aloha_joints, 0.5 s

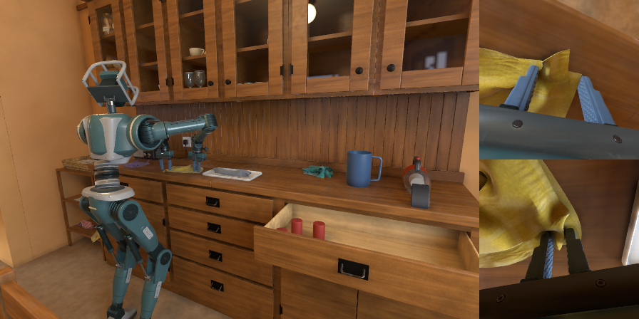R joints 100 42 -119 101 -81 62 46, 457 -181 200, -1 12 -99, 14 -98 -12, 18. L joints 91 21 -105 104 87 -76 93, 401 37 206, 0 0 -100, -16 99 0, 52. Torso joints 437. Base. Camera -845 -1265 599, 85 49 -20, 50 -87 -3
[1.590, 0.370, -1.828, 1.818, 1.522, -1.323, 1.615, 0.47, 1.753, 0.740, -2.073, 1.762, -1.412, 1.083, 0.796, 0.16, 0.437, 0.000, 0.000, 0.000]

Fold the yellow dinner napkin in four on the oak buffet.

[1.590, 0.402, -1.829, 1.840, 1.519, -1.321, 1.605, 0.51, 1.749, 0.741, -2.075, 1.760, -1.412, 1.080, 0.794, 0.16, 0.437, 0.000, 0.000, 0.000]
